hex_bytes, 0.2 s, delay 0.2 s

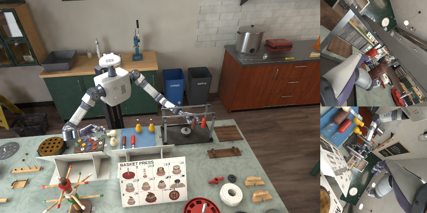R -436 981 934, 90 1 -44, 44 -1 90, 50, tips 15 14 124, 24 79 125, 6 79 125, -10 40 66, -21 39 60. L 242 1089 1154, 9 1 -100, -100 2 -9, 39, tips 16 -20 125, 24 -74 126, 7 -74 125, -10 -43 57, -21 -38 55. Base. Camera 1274, -2 62 78, 100 3 0

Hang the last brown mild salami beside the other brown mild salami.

80080080080080080079D80080080080080080080080080080080080080080080080080080080080080076D80080080080080C80080080080080181E8277FB80180E800800800
